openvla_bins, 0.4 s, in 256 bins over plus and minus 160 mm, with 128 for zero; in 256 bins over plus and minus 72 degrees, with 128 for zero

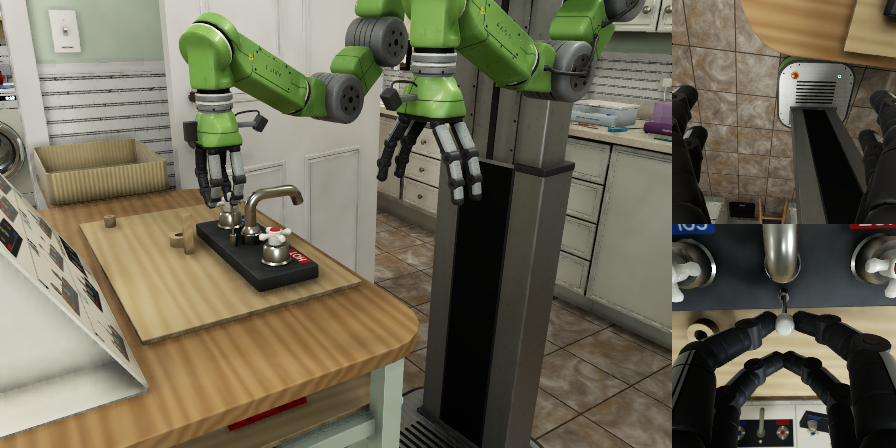R -199 -45 942, -1 94 34, 53 29 -79, 9, tips 19 -11 146, 18 13 146, -18 4 147, -18 -7 146. L 130 -62 790, -1 94 34, -61 -27 75, 126, tips 18 74 147, 18 -74 147, -18 -74 147, -18 74 147. Base. Camera 406, 1 -94 -34

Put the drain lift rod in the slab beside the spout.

128 132 129 128 128 128 0 128 128 128 128 128 128 128 128 128 128 128 128 128 128 128 128 128 128 255 128 128 128 128 128 128 128 128 128 128 128 128 128 128 128
